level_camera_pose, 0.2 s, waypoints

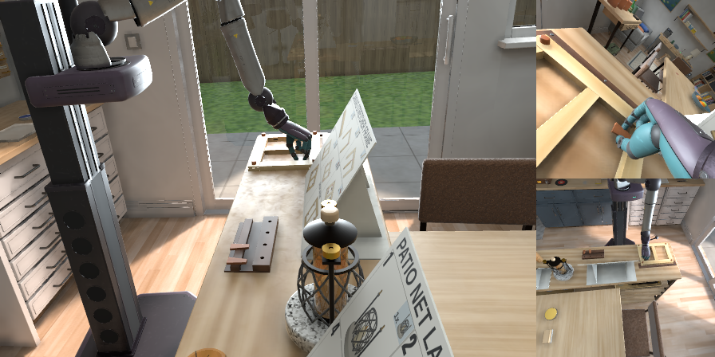R 66 534 1297, 0 100 -2, 100 0 -4, 3, tips 17 34 124, 16 60 125, 7 45 63, -10 43 55, -22 42 50. Base. Camera 552, -3 42 91, 100 7 0
R516634574500600498600500496003t500500500i500500500m500500500r500500500l500500500 B500500500

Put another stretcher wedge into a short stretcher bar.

R516634575500600498600500497000t500511496i502489496r500499500
